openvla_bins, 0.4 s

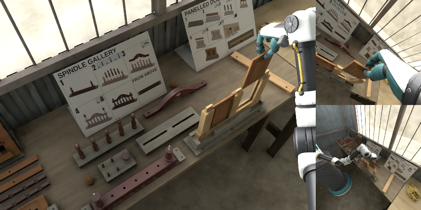R 349 -169 927, 3 55 83, -57 -68 47, 2, tips 15 37 125, 23 54 126, 6 54 125, -10 43 56, -22 42 51. Base. Camera 1051, 0 -58 -82

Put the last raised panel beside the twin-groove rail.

127 132 134 128 128 128 0 127 128 128 128 128 128 128 128 128 128 128 128 128 128 128 128 128 128
